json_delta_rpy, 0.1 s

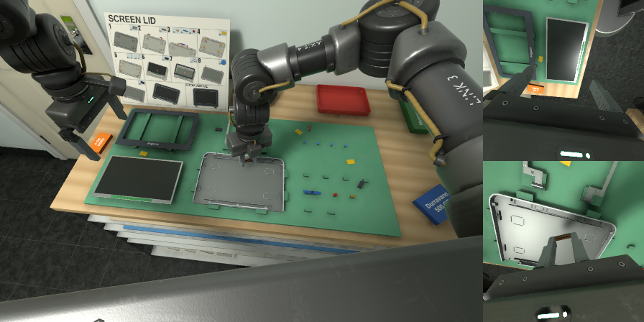R 474 -74 68, -1 0 -100, 24 -97 0, 29. L 477 249 235, 0 0 -100, -94 34 0, 110. Base. Head -7 58. Camera 119 -8 633, 53 -7 -85, -13 -99 0

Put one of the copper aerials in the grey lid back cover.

{"right": {"position": {"x": 11.3, "y": 18.8, "z": -4.3}, "rotation": {"roll": 0.0, "pitch": 0.0, "yaw": -6.2}, "grip": 0.22}}
